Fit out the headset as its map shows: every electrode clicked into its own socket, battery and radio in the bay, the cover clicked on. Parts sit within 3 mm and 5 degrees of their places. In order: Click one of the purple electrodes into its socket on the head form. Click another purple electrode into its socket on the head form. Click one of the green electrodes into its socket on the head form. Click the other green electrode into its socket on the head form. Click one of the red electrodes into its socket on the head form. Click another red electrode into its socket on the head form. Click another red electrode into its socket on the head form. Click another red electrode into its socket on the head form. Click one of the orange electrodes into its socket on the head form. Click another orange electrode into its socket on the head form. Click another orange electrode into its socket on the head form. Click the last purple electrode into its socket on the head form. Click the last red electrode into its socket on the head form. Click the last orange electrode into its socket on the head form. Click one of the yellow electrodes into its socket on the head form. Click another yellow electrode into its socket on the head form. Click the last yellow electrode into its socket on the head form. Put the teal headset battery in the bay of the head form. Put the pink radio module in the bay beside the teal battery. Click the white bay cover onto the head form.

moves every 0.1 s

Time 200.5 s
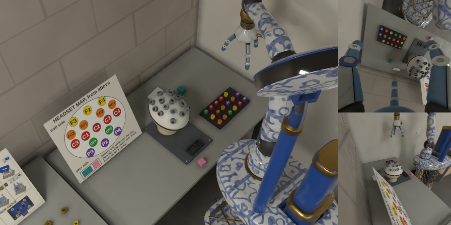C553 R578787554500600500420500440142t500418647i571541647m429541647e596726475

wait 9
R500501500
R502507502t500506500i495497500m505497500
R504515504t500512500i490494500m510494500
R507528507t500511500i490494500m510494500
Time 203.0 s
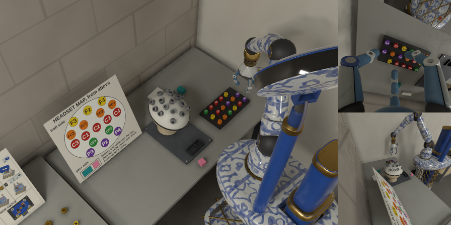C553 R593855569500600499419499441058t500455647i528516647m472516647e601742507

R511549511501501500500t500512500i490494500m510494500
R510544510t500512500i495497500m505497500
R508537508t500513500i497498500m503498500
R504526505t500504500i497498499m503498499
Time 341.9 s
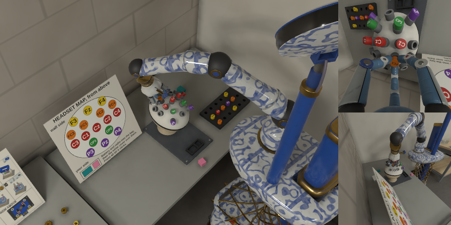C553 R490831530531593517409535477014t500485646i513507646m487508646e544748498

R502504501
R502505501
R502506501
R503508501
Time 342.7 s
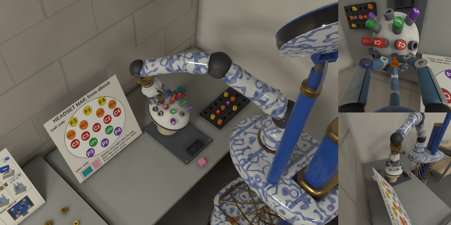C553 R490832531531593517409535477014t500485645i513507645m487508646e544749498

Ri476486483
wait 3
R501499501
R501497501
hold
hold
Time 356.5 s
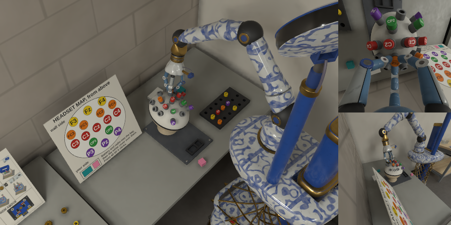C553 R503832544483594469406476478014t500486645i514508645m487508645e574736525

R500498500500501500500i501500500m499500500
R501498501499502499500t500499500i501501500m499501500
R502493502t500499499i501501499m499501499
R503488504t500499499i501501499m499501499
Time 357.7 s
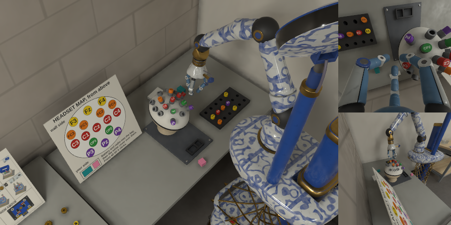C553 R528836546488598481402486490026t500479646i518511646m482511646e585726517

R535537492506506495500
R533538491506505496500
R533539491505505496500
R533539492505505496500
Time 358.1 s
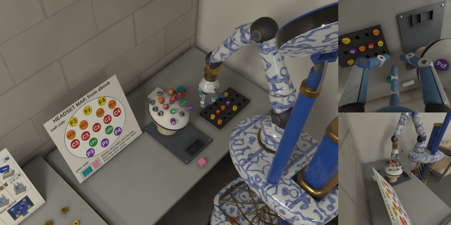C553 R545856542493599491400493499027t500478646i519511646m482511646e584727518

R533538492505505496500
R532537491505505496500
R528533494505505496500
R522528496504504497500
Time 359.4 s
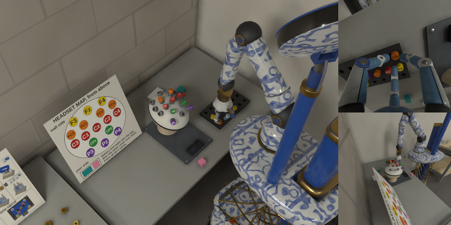C553 R562879539500600500400500508027t500478646i519511646m481511646e573738526

R499515499
R500514500
R500508500
R500502500
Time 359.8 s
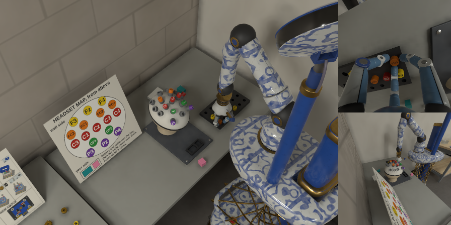C553 R562886538500600500400500508027t500478646i519511646m481511646e569743529

hold
hold
Rt500504500i497498500m504498500
R500500500500501500500
Rt500504500i497498500m504498500
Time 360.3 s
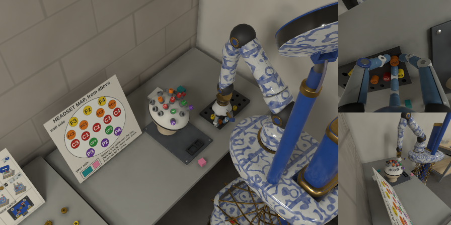C553 R562886538500600501400500509022t500481646i517509646m484509647e569743529

Rt500504500i497498500m504498500
Rt500504500i497498500m504498500
Rt500499500i499500500m500499500
Rt500507496i491495495m510494494
Rt500515492i481490488m520488487
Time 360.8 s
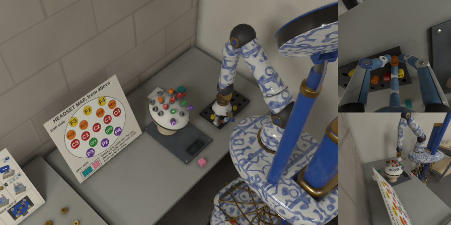C553 R562886538500600501400500509017t500483646i515508646m486508647e569743529

R500500500500499500500t500521488i475486482m526485481
R500500500500498500500t500518491i479488486m522487485
R500499500500498500500t500513493i484490490m517490489
R500493500t500513494
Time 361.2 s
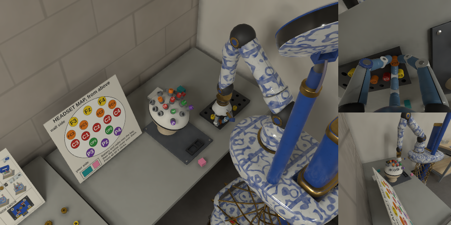C553 R562886538500600501400500507015t500485645i514508645m487507646e569743529

R500485500
R499474500497499502500
R496465502494498505500
R489462506491496507500t500515492i482490489m519490488
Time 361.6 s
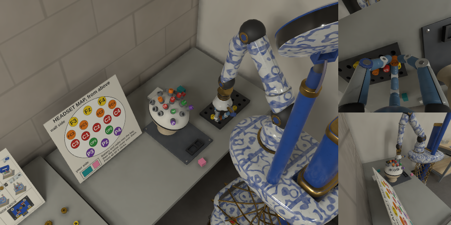C553 R561875539496600497400497506015t500484646i514507645m487507646e579734526

R481463510489495510500t500517491i480489487m521488486
R475467513488494511500t500519489i477488485m523487484e541495513
R472469515487494512500t500520489i476487484m524486483e531502514
R469472515487494512500e524508518
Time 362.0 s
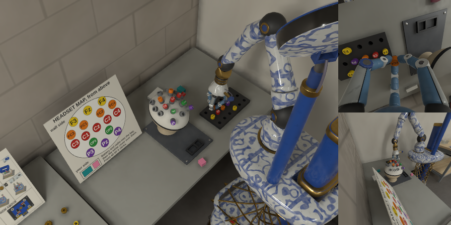C553 R551860543483596480402482499014t500485645i514508645m487508646e596731530

R469474516487494512500
R468475516487495512500
R466475516487495512500
R465476517488494512500
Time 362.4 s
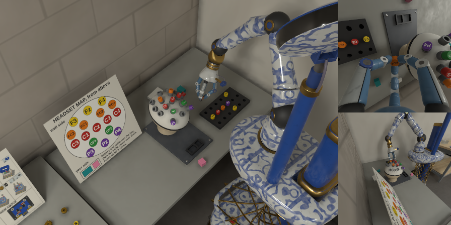C553 R537848549470587461406466495014t500485645i514508645m487508646e601737538

R464477517488494512500
R463479516488495512500
R464481514488495512500
R468486510489495511500
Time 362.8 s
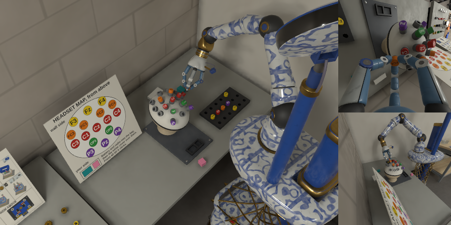C553 R521838556461573444414450494014t500485645i514508645m487508646e599749548

R474492505491497509500
R483499499494498506500
R491503496
R496503497499500502500t500513493i483489490m518489489
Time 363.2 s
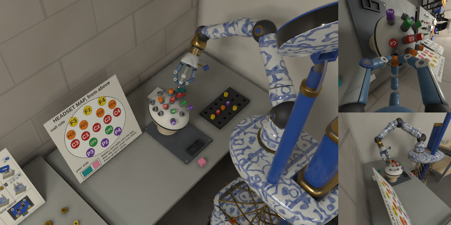C553 R513836556458564436419442496014t500485645i514508645m487508646e596757552

Rt500513494i484490491m517490490
hold
Ri483490490
hold
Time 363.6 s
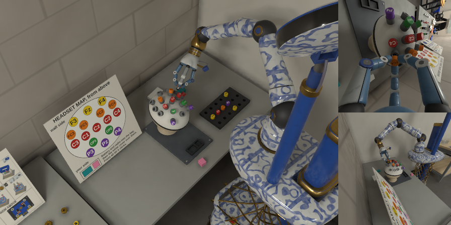C553 R513836556457564436419441496015t500484646i514508645m487508646e596758553

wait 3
R499501500
R498502499
R497503498
R498503497
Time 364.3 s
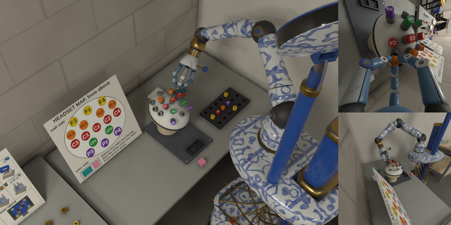C553 R512838556457563436419441496015t500484646i514508645m487508646e595759553

R498503497
R498502496501501500500
R498503496
R498503497
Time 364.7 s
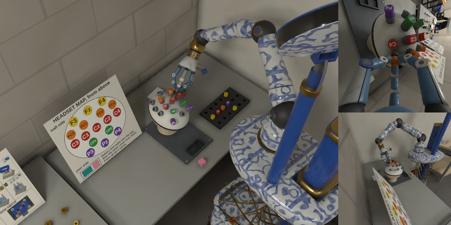C553 R511839554456564437419441496015t500484646i514508645m487508646e595758553

R498503497
R498503497
R498503496
R498503496t500515492i482489489m518489489
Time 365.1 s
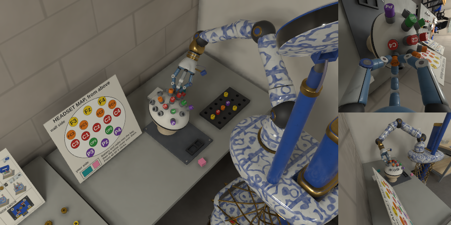C553 R511840553456564437419441497015t500485646i514508645m488508646e595759553

R497504495t500516491i479488487m520488487
R496506494t500518490i477486485m523486485
R495507493t500519490i476486484m524485484
R495507492500499499500
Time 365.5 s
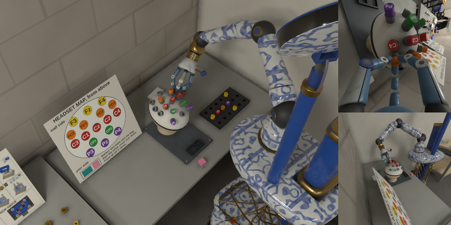C553 R510840553456564437419441497014t500486645i514508645m488508645e594759553

R499500500t500518490m524485483
R499500500500500500500
hold
R499501498
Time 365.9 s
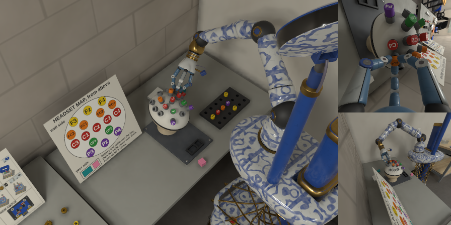C553 R510840553456564437419441496014t500485645i514508645m488507646e594759553

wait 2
R500500499
R500499500
hold
Rt500514493i482491490m518490489
Rt500513493i483491490m517490489
hold
Rt500510495i487493493m513492492
R500500500499500499500t500504499i495498498m505497498
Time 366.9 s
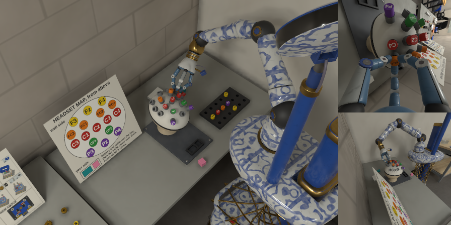C553 R510840553456564437419441496015t500484646i514508645m487507646e594759553

Rt500499500i500501500m500501500
R500500500499501499500i501501500m499501500
R501499500t500499500i501501500m499501500
R503495504t500498500i502501500m498501500
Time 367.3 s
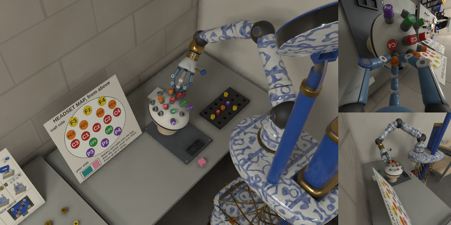C553 R511839553457564436418442498020t500482646i516509646m485509647e594759553

R506492508501500499500
R514491513504500497500t500498499i501500499
R522493516507500495500t500498500i501501500m498501500
R531503515510500493500m497501500
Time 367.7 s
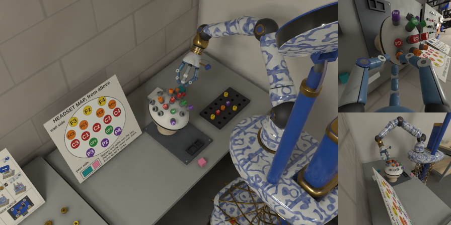C553 R518837559460571442415447494024t500480646i517510646m484510646e597754551

R538514513513499492500i501501501
R540521510513499491500t500499501i501501501
R539524507513499491500
R538527505513499491500
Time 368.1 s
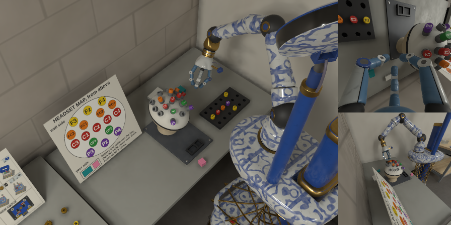C553 R536847564471585457409461484027t500479647i519511647m481510646e601747547

R538528503513499491500
R538528503513499491500
R538528503513500491500
R537528502513500491500
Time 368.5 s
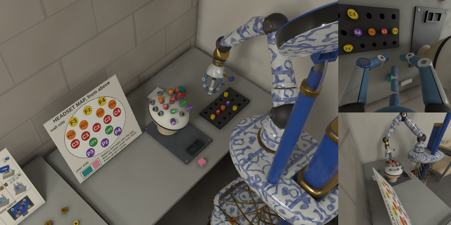C553 R553860565482595473405476478027t500479647i519511647m481511646e602742543

R537527502514499491500
R538527502514499491500
R537526503513500491500
R532524503511500492500
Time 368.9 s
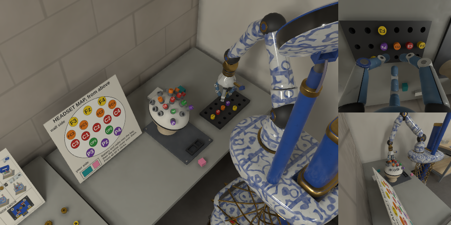C553 R569873567494600492404493474027t500479647i519511647m481511646e599740541

R525521502509499493500
R514516501506499495500
R505511501504500497500
R501506501
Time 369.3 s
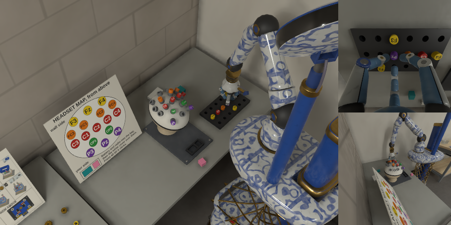C553 R575879568500600500404500473027t500479647i519511647m481511646e593742541

R500502500
hold
hold
hold
R501506500
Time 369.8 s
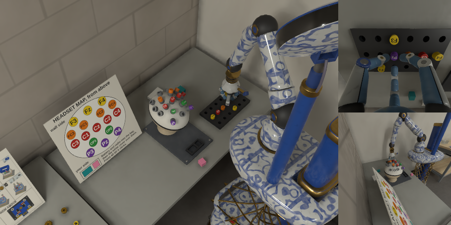C553 R575879568501600500404501473027t500479647i519511647m481511646e592742541

R501512501
R501514501
R501513500
R500507500
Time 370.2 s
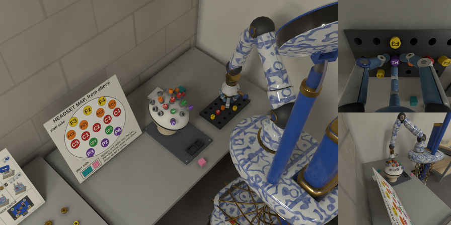C553 R575886568501600500404500473027t500479647i519511647m481511646e590746544

R500502499
hold
R500500500
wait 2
R500499500500501500500t500506500i496498500m504498500
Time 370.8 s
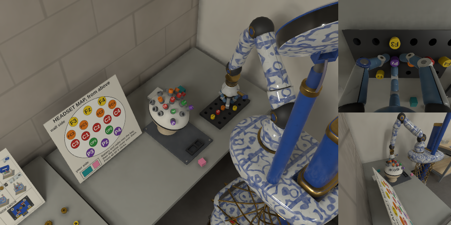C553 R575886568501600500404500473027t500479647i519511647m481511646e590747544

hold
R500500500500501500500t500506500i496497500m504498500
Rt500504500i496497500m504498500
Rt500504498i495497498m505497498
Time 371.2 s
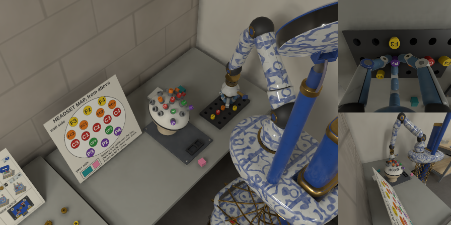C553 R575886568501600500403500475018t500484647i515509647m485509647e590747544

Rt500512493i485492491m514492491
Rt500518489i478487485m522487485
R500500500500499500500i479488486m521488487
R500499500t500519489i476486483m523486484
